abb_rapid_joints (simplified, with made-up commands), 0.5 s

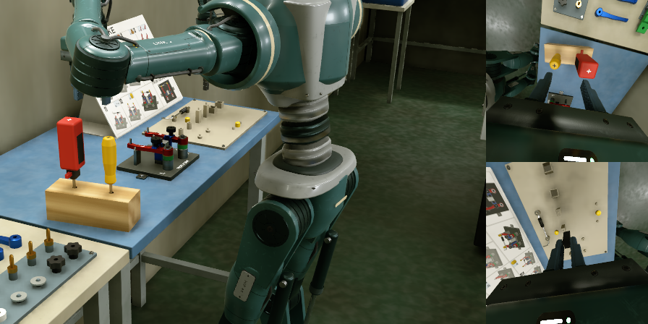R joints 80 62 -83 100 -95 88 -61, 462 -320 159, 1 1 -100, -99 -16 -1, 14. L joints 104 83 -87 131 -78 102 -32, 312 330 274, 0 0 -100, 99 17 0, 56. Torso joints 487. Base. Camera -663 1384 734, 46 -80 -39, -86 -52 4
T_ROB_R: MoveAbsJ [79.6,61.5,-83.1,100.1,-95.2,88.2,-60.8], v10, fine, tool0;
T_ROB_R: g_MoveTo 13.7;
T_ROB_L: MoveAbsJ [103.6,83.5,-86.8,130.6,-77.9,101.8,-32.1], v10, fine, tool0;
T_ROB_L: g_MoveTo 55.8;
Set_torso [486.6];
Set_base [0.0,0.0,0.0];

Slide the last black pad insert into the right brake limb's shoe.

T_ROB_R: MoveAbsJ [78.8,49.6,-83.1,110.6,-97.3,90.8,-39.0], v300, fine, tool0;
T_ROB_R: g_MoveTo 0.0;
Set_base [-0.1,0.1,0.0];
